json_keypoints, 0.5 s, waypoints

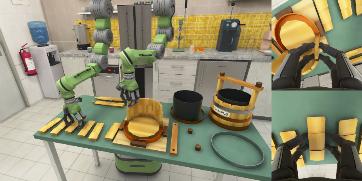R 464 -331 816, 0 0 -100, 23 97 0, 49, tips 18 -33 146, 18 32 146, -18 33 147, -18 -32 147. L 444 -3 949, -2 -2 -100, -58 -82 3, 7, tips 19 11 147, 18 -12 147, -18 -12 146, -18 11 146. Base. Camera 1169 96 1370, -90 -8 -43, -7 100 -4
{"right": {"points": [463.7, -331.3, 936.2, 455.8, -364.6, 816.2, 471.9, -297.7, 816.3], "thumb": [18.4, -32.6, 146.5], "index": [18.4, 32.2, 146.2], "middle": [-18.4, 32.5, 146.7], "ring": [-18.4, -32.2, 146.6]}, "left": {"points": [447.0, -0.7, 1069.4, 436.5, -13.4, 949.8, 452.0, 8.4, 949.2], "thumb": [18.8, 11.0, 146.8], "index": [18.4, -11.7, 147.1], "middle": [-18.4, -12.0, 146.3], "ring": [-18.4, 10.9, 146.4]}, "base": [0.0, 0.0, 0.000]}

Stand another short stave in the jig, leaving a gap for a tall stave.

{"right": {"points": [462.7, -330.6, 935.7, 456.0, -359.9, 815.7, 470.1, -301.2, 815.7], "thumb": [18.4, -27.6, 146.5], "index": [18.4, 28.2, 146.2], "middle": [-18.4, 27.4, 146.7], "ring": [-18.4, -27.2, 146.6]}, "left": {"points": [446.9, -1.0, 1068.8, 438.6, -11.1, 949.1, 450.1, 5.2, 948.5], "thumb": [18.8, 10.0, 146.3], "index": [18.4, -10.3, 146.6], "middle": [-18.4, -10.5, 145.8], "ring": [-18.4, 9.9, 145.9]}}
